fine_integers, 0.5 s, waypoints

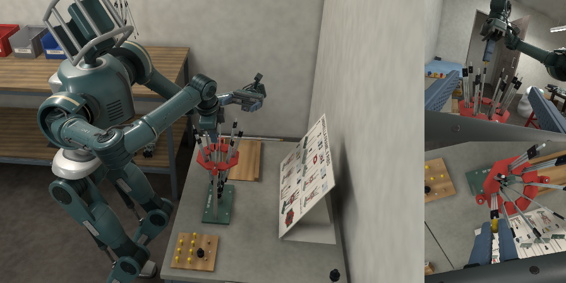R 488 -90 371, 6 26 -96, -17 95 24, 10. L 501 160 344, -14 -96 23, -99 15 1, 100. Base. Camera 828 -1162 1149, -25 78 -58, 95 30 -2
48769,-9008,37109,-2513,30218,3851,1011,50088,16037,34409,9481,-10843,11811,9997,0,0,0

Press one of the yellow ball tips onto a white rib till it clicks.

48658,-8785,36442,-2520,30222,3845,0,50090,16045,34405,9481,-10842,11811,9997,-7,6,1
